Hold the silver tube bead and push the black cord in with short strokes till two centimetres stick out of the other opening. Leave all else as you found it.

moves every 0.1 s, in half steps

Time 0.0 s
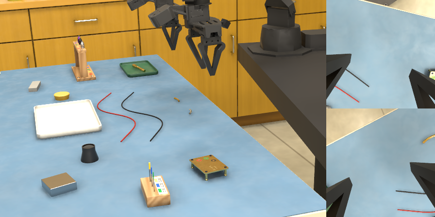C519 R498584622501600501507501400066 L516580534501600499506499400066

R495482496497500503495 L497482503503500503495
R497486487495508503500 L490486502502510504500
R499490470491520505494 L477492502502524504493
R502496444483540504500 L459502502499548504500
R510506417477558502494 L441514502498570506495
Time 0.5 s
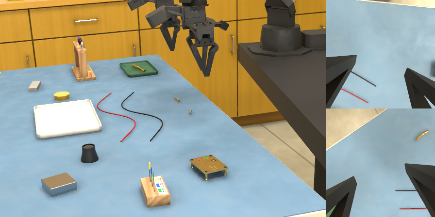C519 R498585618501600497492497400050 L513581534501600498488498401050

R515514395473570498500 L429524501496586505500
R515518382470576496495 L422528500493594505494
R515520377468580494500 L419530500492596504500
R515522379466580490500 L418532502490596502500
R515522379466580487500 L418534502492596501500
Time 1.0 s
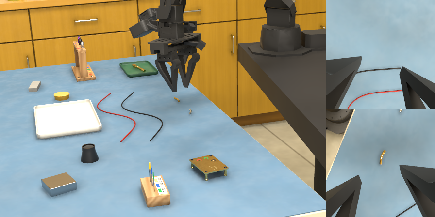C519 R502592597500598479439483423044 L499590534498600493427493432044

R517520381466578485500 L421536501490598499500
R517522381467578480500 L423536501490598499500
R515524385465576476500 L428536499488596498500
R515528398468576473500 L435536500490596497500
R514530415468576470500 L442532501488596495500
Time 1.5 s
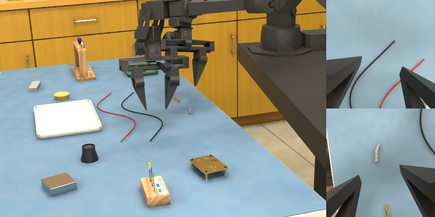C519 R506601577499592461405487472044 L486601534495599487400495499044

R510526435472568471500 L455526504490586497500
R506522455478554476500 L468516510493570499500
R504516477486534483500 L479504509497546500500
R500506487491518492500 L487494510
R499496492494508498500
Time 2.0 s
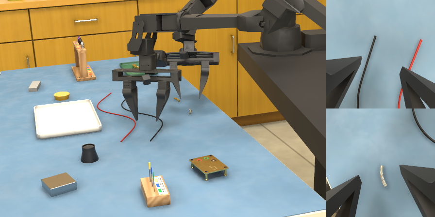C519 R508606570498587451400499502044 L482606534493599484407500538044

hold
R498492496
L494482508
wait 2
R501504496497502500489 L498482499503506505489
R502516494497502500478 L505486491504508508478
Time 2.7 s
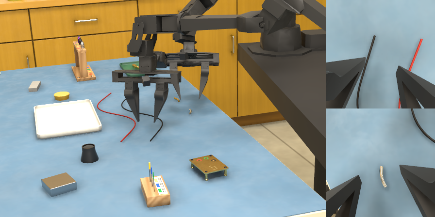C519 R507606570498587450400499503044 L482607534493599485408500538036

R504526495 L510492485504512508500
R504530495499502502500 L509488486505512509500
R504526495 L505504488505508507500
R502522494 L502520491502504504500
R500516494 L497514495502500504500
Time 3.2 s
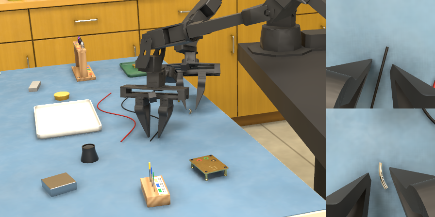C519 R508613570497587451400499505022 L486615531493599485410500545022

R500514494 L494506498
hold
hold
hold
R501502496499502502490 L487482503505500504500
R501500496499502502483 L481460510506500508490
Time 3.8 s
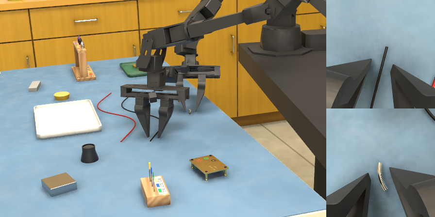C519 R508614569497587450400499505015 L486615531492599485411499545023

R497498497499502502500 L480454512
R493500502500502500497
hold
L489472504
R495500503500500500504 L496492499502498501500
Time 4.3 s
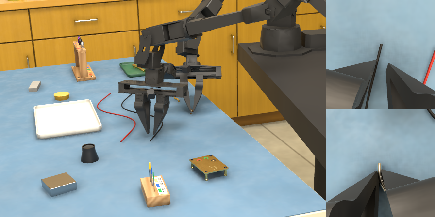C519 R508614569497586450400499505005 L484613532491599486411498545013

L502510494498498499493
L505514491
hold
hold
hold
hold
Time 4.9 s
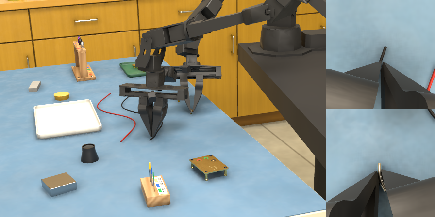C519 R508614569497586450400499505005 L485615531491599485410499544002

L497474503503500503517
L495454509503500505500
L501468508503500503500
L505490507500500500500
L502500504
L500506503
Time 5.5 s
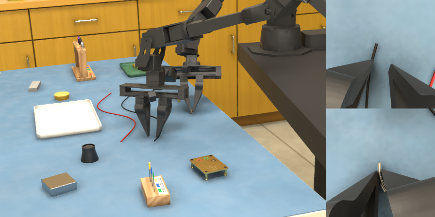C519 R508614569497586450400499505005 L485615531492598485410499544018

L500506500
L502506501500500500500
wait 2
L495468506503500503500
L492438509505500507500
L498436509
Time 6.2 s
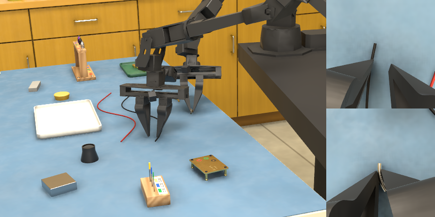C519 R508614569497586450400500505005 L486614531492598484410500544019

L502440507505502507504
L504450508
L505470507
L505496504503500505500
L502514501503500503500
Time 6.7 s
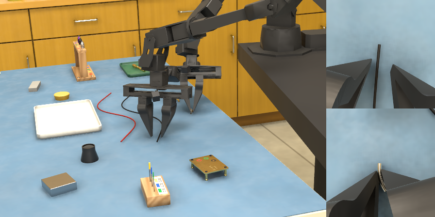C519 R508614569497586450400500505005 L488615530493598484410500544023

L499508502
L497504500502500501500
hold
hold
L497504500502500501489
hold
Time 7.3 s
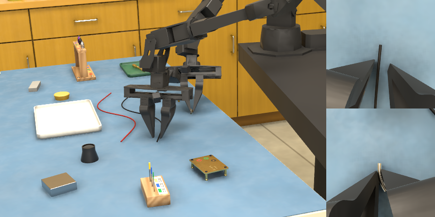C519 R508614569497586450400500505005 L488615530492598484411500545014

L496502502
hold
L493502502502498501492
hold
hold
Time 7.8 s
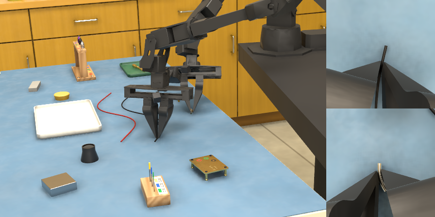C519 R508614569497586450400500505005 L488615530493598484411500545003

L493502502503500503497
hold
L493502502503500503504
hold
hold
R494476492495500503500 L492476506503500505500
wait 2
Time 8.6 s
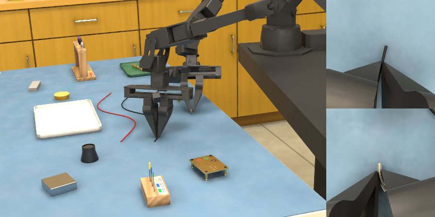C519 R508614569497586449400500505005 L488615530493598484411500545002

hold
hold
R494462492494488513500 L491476505506484505500
R493448489494472526500 L491474505508464506500
R493436489494448545500 L491468505512432507500
R493426486494430557500 L491464505515410507500
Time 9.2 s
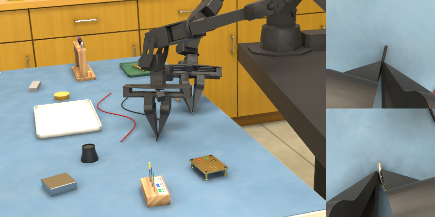C519 R508613569496586449402487486005 L488614531494599486402498522002

R495420481494418566500 L489462504516394506500
R498422477496414570500 L489464504516390503500
R498420472496414573500 L489464504514388502500
R496416468497414576500 L489464507513388500500
R498418465500414575500 L491464511510388501500
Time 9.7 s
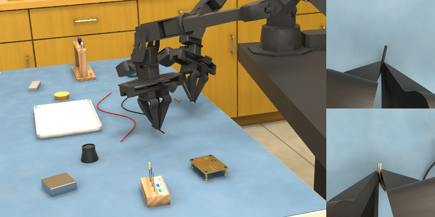C519 R508606566489584446444450434005 L488610531503600492417498444002

R500426463500416575500 L494466513507388498500
R502444460504416574500 L496470517507388495500
R503458459505416572500 L497474519505392494500
R503460456506416573500 L497478519504408493500
R502462454509416573500 L499482520505430491500
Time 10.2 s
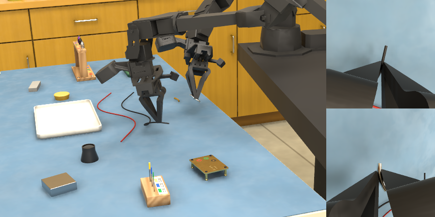C519 R510603561484581444520447417005 L488608533511599499479501402002

R502466454511416574500 L502484520508460491500
R502470454511416574500 L505486519511482491500
R502472454512418576500 L506488518513494490500
R502472454514418574500 L509490518513496490500
R503474453515420575500 L513494513512496489500
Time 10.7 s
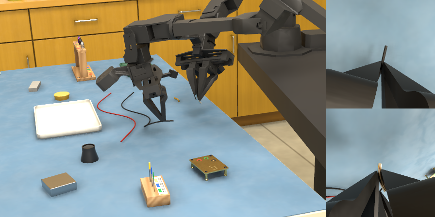C519 R511602555478579442578479441005 L491608536519598505491507401002

R503476453515420575500 L515494510512498489500
R503478453517420577500 L514480509512498492500
R500478453517422577500 L512464507514498493500
R500478453519422576500 L509458508515498494500
R500478453521424578500 L509454508515498494500
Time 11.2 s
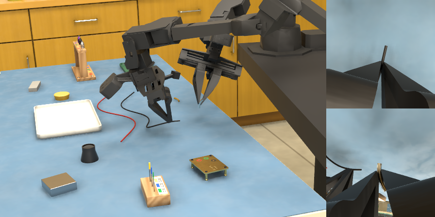C519 R512602547472575440593536502005 L495610538528595512494514401002

R502478454521424578500 L510452506515500494500
R504480454524424577500 L512452507515500494500
R504482454524424577500 L512452507515500494500
R503484456525426579500 L512456505515498494500
R502486460525426579500 L512470502512498492500
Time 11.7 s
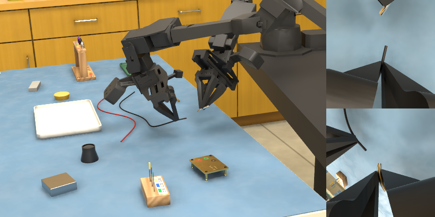C519 R513603540466572439547569555005 L499609539536591518496521402002

R501486467527428577500 L511484499512498489500
R502490476524440565500 L508486499509498492500
R502492486519454549500 L506488500508498494500
R499490489510472529500
R501486490503486515500
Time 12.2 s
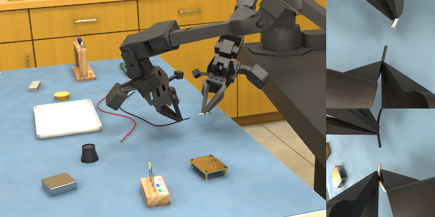C519 R514605538463569438498566575005 L500610538541588522498525403002

hold
R499480492
R498470490495500503500
R496458489492500504500
R496456489
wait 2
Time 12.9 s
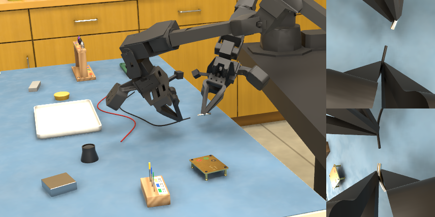C519 R514606538463569438497565576005 L501610538541588522498525403002

L507468504505500504500
L517454504506500508500
L515444507
hold
L498450512507502511500
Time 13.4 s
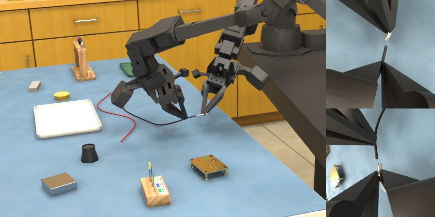C519 R514606538463569438497565576005 L504608538541588523499526403002

L495460509506502508500
hold
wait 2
L491474511503500505500
L488486511503500503500
L488488511
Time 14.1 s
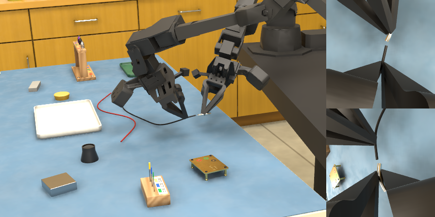C519 R514606538463569438497565576005 L503608538540588523498526403002

L491492511
L492478509503500505500
L494464508506500508500
L496462507
L499460507
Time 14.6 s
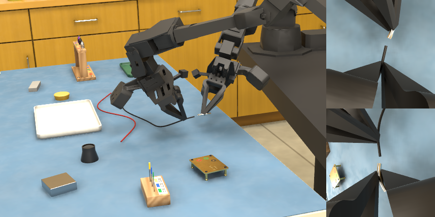C519 R514606538463569438497565576005 L503609538541588523498526403002

hold
hold
hold
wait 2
L495458509
L498456509
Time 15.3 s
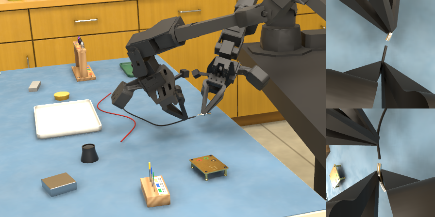C519 R514606538463569438497565576005 L504609538541588523498526403002

hold
L497456510
L497458510
hold
L497458510
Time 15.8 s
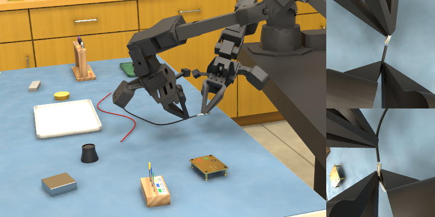C519 R514606538463569438497565576005 L504608538541588523498526403002

hold
L497458510
L497458510
L498458512
L498458512
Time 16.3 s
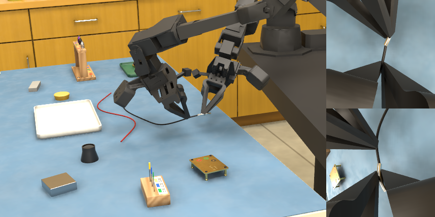C519 R514606538463569438497565576005 L505608538541588523498526403002

L499458510
L501458508
hold
hold
hold
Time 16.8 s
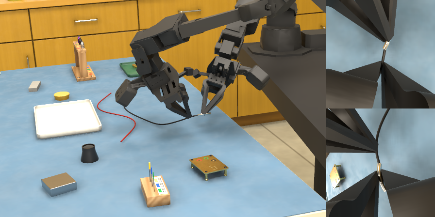C519 R514606538463569438497565576005 L506608538541588523498526403002

L495472512509512508500
L497480516512522510500
L500472516515524513500
L503462515514520512500
R496458489 L505460512509512511500
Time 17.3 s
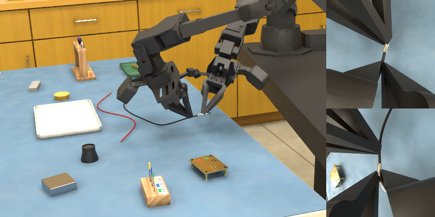C519 R514606538463569438497565576005 L507608539541588523486531406002

L506456508508506509500
hold
hold
hold
hold
